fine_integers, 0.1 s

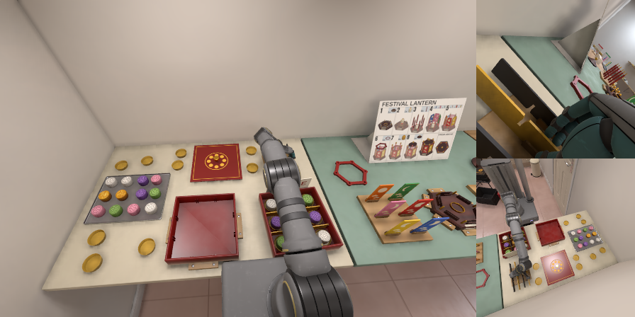R 624 -128 37, 0 -13 -99, 2 -99 13, 17, tips 13 24 105, 18 54 106, 3 54 105. Base. Head -5 48. Camera 19 152 732, 67 -5 -74, -8 -100 0
62360,-12828,3656,30154,292,-32,1736,1267,2413,10478,1772,5405,10556,345,5413,10548,0,0,0,-805,8301

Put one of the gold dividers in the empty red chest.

62361,-12828,3664,30155,293,-33,561,1267,3013,10478,1773,4805,10556,345,4813,10548,5,-11,-1,-826,8300
